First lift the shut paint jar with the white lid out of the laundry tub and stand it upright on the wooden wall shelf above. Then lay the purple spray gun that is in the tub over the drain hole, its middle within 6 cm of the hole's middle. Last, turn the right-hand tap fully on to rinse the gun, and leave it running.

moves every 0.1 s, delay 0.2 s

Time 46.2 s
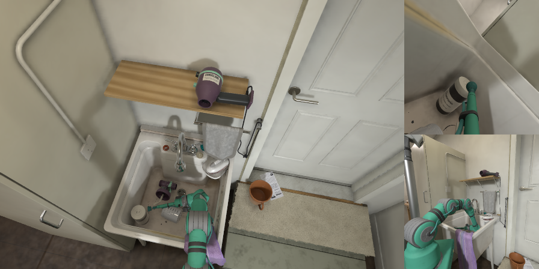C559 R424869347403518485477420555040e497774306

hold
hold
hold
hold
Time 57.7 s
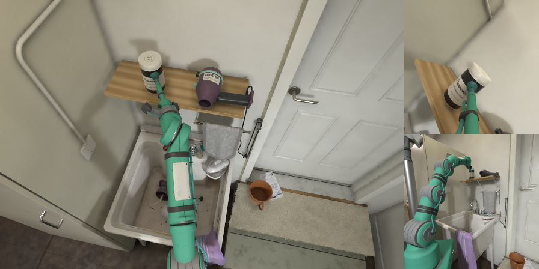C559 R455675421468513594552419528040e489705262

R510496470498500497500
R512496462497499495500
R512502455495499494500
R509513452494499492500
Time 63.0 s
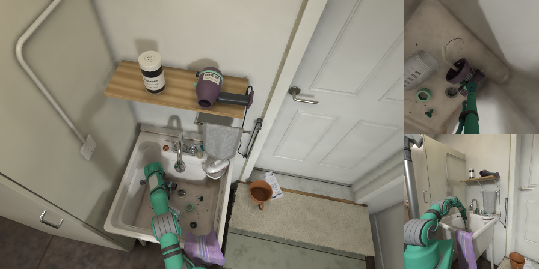C559 R441890394505599514437492577040e464768303

hold
hold
R500501501500500500460
R500505503
R501511505
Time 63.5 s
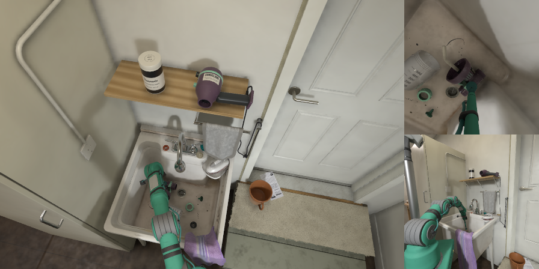C559 R441890394505599514437492577040e464768303

R501517507
R501520509501501501500
R501521508
R501519505
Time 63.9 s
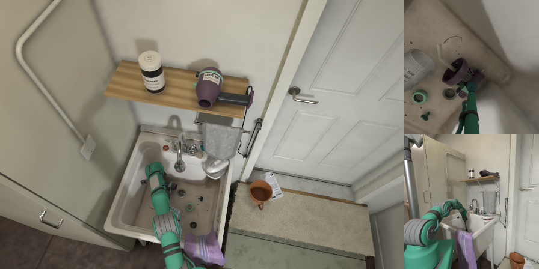C559 R441896397505599514437492577000e464775304

R501516503
R501511502
R501508501
R500505500
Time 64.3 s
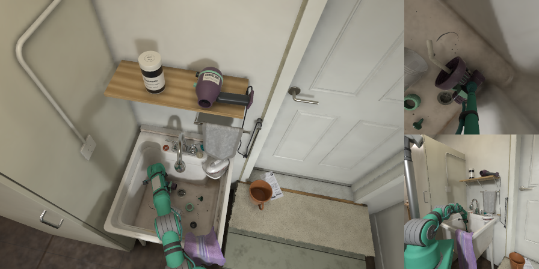C559 R441904399505599514438492578000e464785306

R501504500
hold
hold
R501499499501501500500
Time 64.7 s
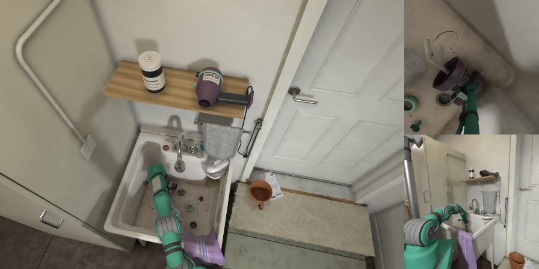C559 R441906400505599515438491578000e464788306

R502495499501502500500
R504489498500505500500
R507485498501508500500
R512488496501512499500
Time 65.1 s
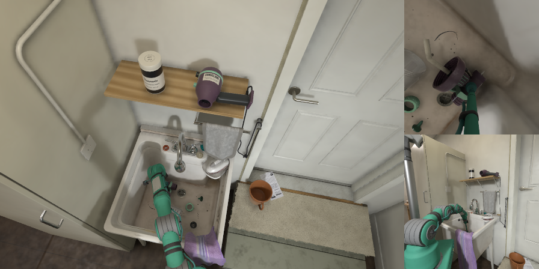C559 R442905399505599514441492580000e464786306

R518494493501515498500
R521497492501517498500
R522497492502518498500
R524499491502518497500
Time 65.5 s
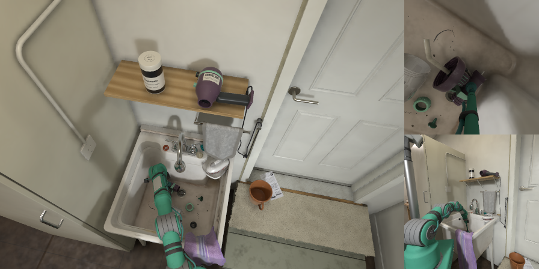C559 R448902397509599514456491589000e465781306

R524499491501518497500
R524499491501518498500
R523499492502518498500
R522501492501517499500
